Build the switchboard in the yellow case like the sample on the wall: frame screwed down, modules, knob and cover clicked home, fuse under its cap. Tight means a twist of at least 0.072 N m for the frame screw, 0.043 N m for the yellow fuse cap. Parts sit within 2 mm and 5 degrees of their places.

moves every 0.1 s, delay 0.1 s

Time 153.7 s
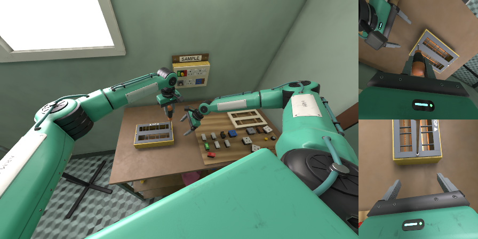C549 R506659370443582497479489597100e612569339 L486621369500600500427500432029e418564304 E476549

L499499498500447500500e502502500
L499499499500447500500
L499498499500447500500
L500499498500447500500e501503499
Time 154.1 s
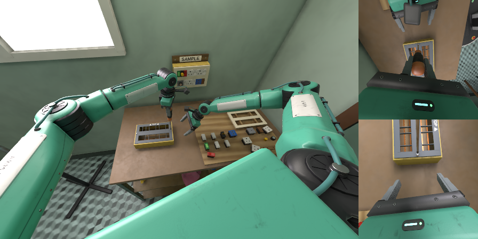C549 R506659370443582497479489597100e612569339 L486622369500600500501500400029e418565304 E476549

L500499498501447500500
L500498498500447500500
L499499499500447500500e504502501
L499499499500447501500
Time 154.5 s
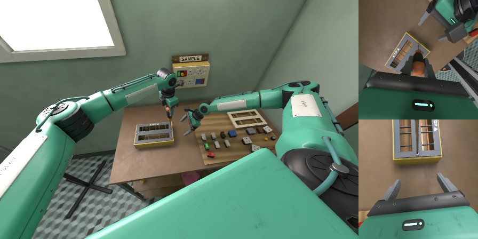C549 R506659370443582497479490597100e612569339 L486621369500600500566500425029e418566304 E476549

L500498498500447500500
L500499498501447500500
L499499498501447501500e502502500
L499499498500447500500
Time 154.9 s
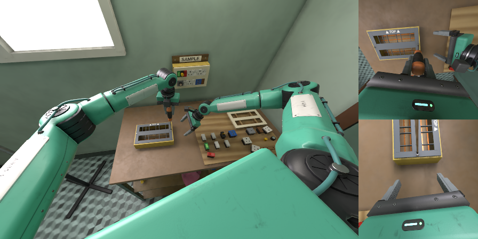C549 R506659370443582497479490597100e612569339 L486622369500600500600500507029e418568304 E476549

L499498499500447500500
L499499498500447500500e502502500
L500499498501447500500
L500498499501451500500
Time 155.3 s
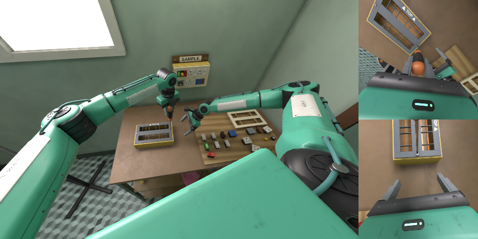C549 R506659370443582497479490597100e612569339 L486622369500600500563500578029e418569304 E476549

L499499499500469500500
L499499498
hold
hold
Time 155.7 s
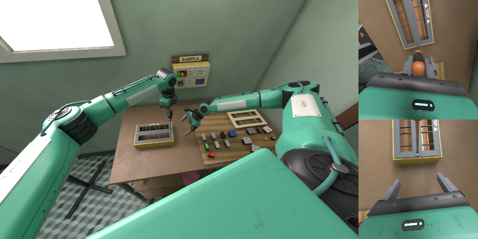C549 R506659370443582497479490597100e612569339 L486622369500600500530500595029e419570304 E476549

hold
hold
L500499498500499500500
hold
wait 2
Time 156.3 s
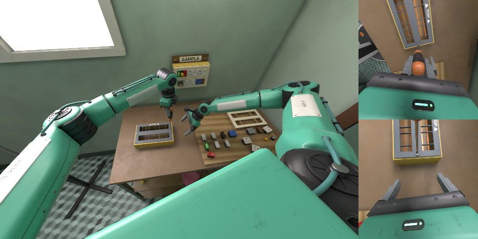C549 R506659370443582497479490597100e612569339 L486622369500600500529500596029e419570304 E476549

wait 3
L499501499
L499503500
L499503500
L499503499501504500500
L499503498501523500500
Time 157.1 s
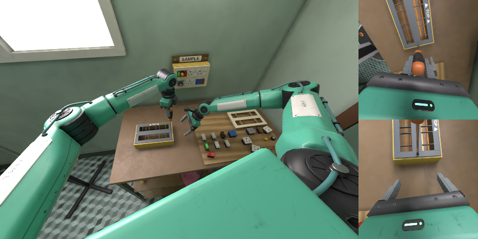C549 R506659370443582497479489597100e612569339 L486623370500600500530500595029e419571304 E476549

L499503499500543500500e502497501
L499502500500552500500
L499502499500554500500
L499502499500553500500e502495501
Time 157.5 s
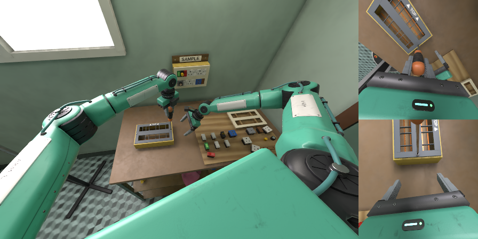C549 R506659370443582497479489597100e612569339 L486623370500600500581500558029e419569304 E476549

L499502499500553500500
L499502499500554500500
L499502499500554500500
L499502499500553500500e501497500
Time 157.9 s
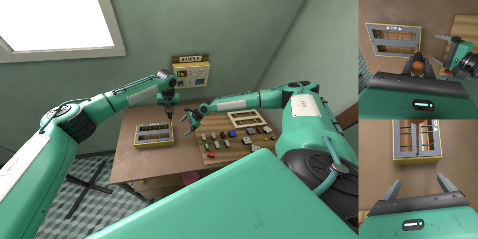C549 R506659370443582497479489597100e612569339 L486623370500600500598500480029e419568305 E476549

L499502499500553499500
L499502499500554499500
L500502499501554500500e503499501
L500502499501554500500
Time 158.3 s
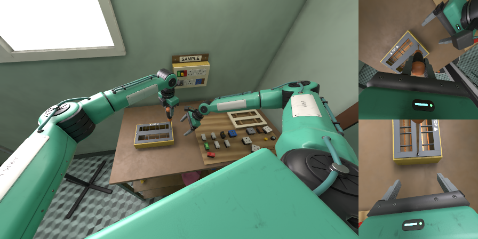C549 R506659370443582497479489597100e612569339 L486623370500600499552499415029e419566305 E476549

L499502499501554499500
L499502499500553499500e502498501
L499502499500553500500
L500502499501554500500
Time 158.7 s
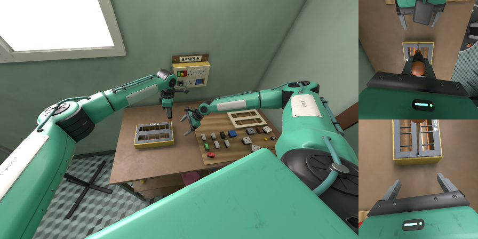C549 R506659370443582497479489597100e612569339 L486623370500600499483499401029e419565305 E476549

L499502498501554499500
L499502499500553499500e501498500
L499502499500553499500
L500502499500553500500
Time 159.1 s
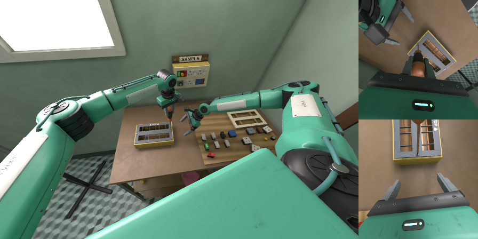C549 R506659370443582497479489597100e612569339 L486623370500600499411500454029e419564305 E476549

L500502498500554500500e502499500
L499502498500554499500
L499502499500550499500
L499498499500531500500
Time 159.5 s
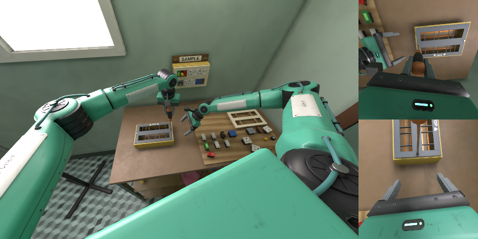C549 R506659370443582497479489597100e612569339 L486623370500600499406500533029e419563305 E476549

L499494499500507500500
L499494499501479500500e500495500
L499496498501457500500
L500498498500449500500
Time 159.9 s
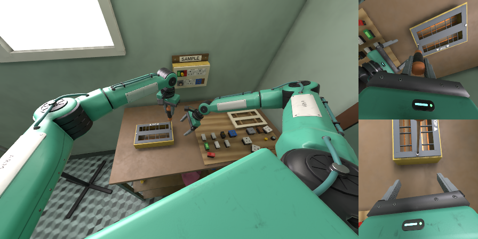C549 R506659370443582497479490597100e612569339 L486621369500600500404500527029e418562305 E476549

L500499498500447500500
L500499498500447501500e503500500
L499498499500447501500
L500498499501447500500
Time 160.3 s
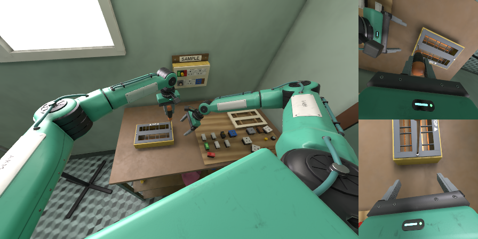C549 R506659370443582497479489597100e612569339 L486622369500600499414500448029e419563305 E476549

L500499498501448500500
L499499498500447501500e503501500
L499499498500447500500
L500499499500447500500
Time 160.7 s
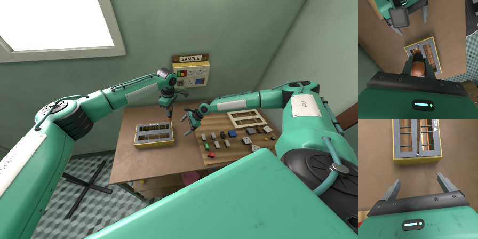C549 R506659370443582497479489597100e612569339 L486622369500600500479500402029e418564304 E476549

L499499498500447500500e503502501
L499498498500447500500
L499498499500447500500
L499499498500447500500e502502500
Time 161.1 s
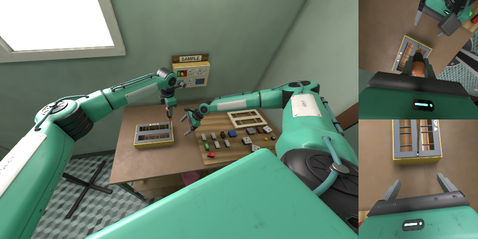C549 R506659370443582497479490597100e612569339 L486621369500600500557500418029e418565304 E476549

L500499498500447501500
L500499499500447501500
L500499499501447500500e502503500
L499499498501447500500
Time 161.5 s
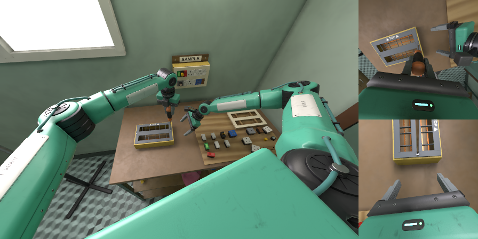C549 R506659370443582497479489597100e612569339 L486622370500600500599500487029e418566304 E476549

L499499498500448500500
L499499498500447500500e502502500
L499498498500447500500
L500498498501447500500
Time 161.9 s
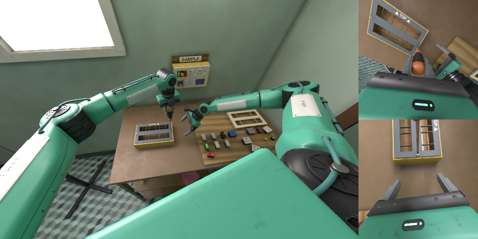C549 R506659370443582497479490597100e612569339 L486622369500600500578500563029e418567304 E476549

L500499498501450501500
L499499499500470500500
L499499499500490500500
hold
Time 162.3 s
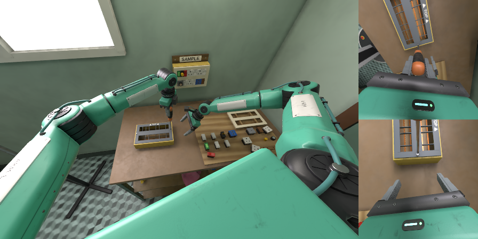C549 R506659370443582497479489597100e612569339 L486622370500600500531500595029e419569304 E476549

hold
L500498498
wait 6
L501501498
L501503498
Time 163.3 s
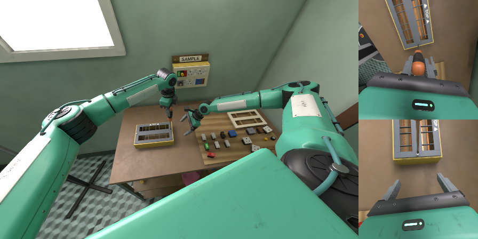C549 R506659370443582497479489597100e612569339 L486622369500600500531500595029e419569304 E476549

L501504498
L500503498500503500500e503499501
L500503498500522499500e503498502
L500503499500543499500
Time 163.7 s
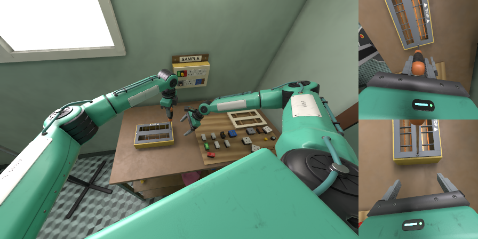C549 R506659370443582497479489597100e612569339 L486623369499600500537500593029e419569305 E476549

L500502499500552499500
L500502499500553499500e500498500
L500502499500553499500
L500502499500553499500
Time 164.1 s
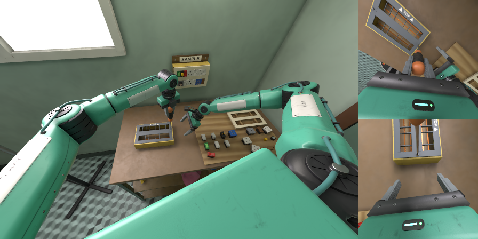C549 R506659370443582497479489597100e612569339 L486623369499600500592501540029e419567305 E476549

L500502499500554499500e502499501
L500502499500554499500
L500502499500553499500
L500501499500553499500e502499501
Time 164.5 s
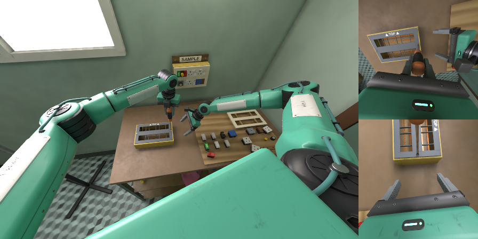C549 R506659370443582497479489597100e612569339 L486623369499600500592501460029e419567305 E476549

L500501499500553499500
L500501499500553499500
L500501499500553499500e501498500
L500501499500554498500
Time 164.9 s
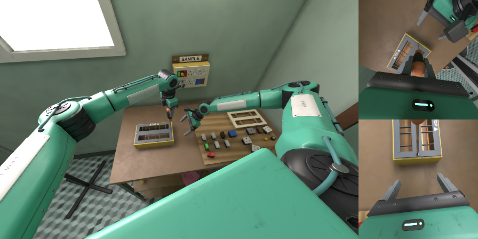C549 R506659370443582497479489597100e612569339 L486623369499600500534500406029e419565305 E476549

L500501498500554499500
L501501498500554499500e501499500
L500501499500553499500
L500501499500553498500
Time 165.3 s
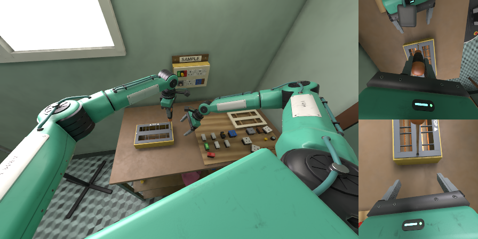C549 R506659370443582497479489597100e612569339 L486623369499600500464499407029e419564305 E476549

L500501498500553498500e501499501
L500501498500554499500
L500501498500554499500
L500501499499553499500
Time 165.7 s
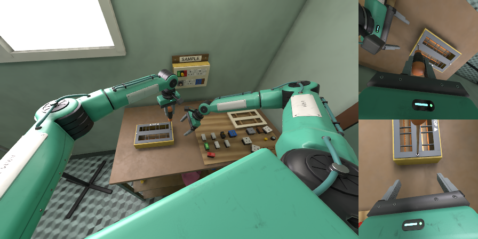C549 R506659370443582497479489597100e612569339 L486623369499600500404499473029e419563305 E476549

L500501499499553499500e502499500
L500500498500550499500
L500497498500531499500
L500493499500507499500
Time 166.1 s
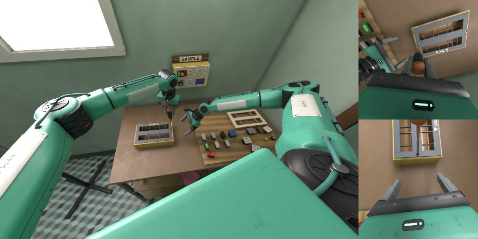C549 R506659370443582497479490597100e612569339 L486623369499600500411499545029e419562305 E476549

L500493499500479499500
L499496498500457500500
L499498498500449500500e503500501
L500499498501448500500
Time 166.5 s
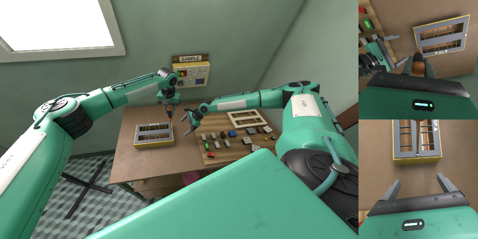C549 R506659370443582497479490597100e612569339 L486621369500600499401500516029e419562305 E476549

L499499499501447501500
L499499498500447501500e503503500
L500498499500447500500
L500498499500447500500e504502501
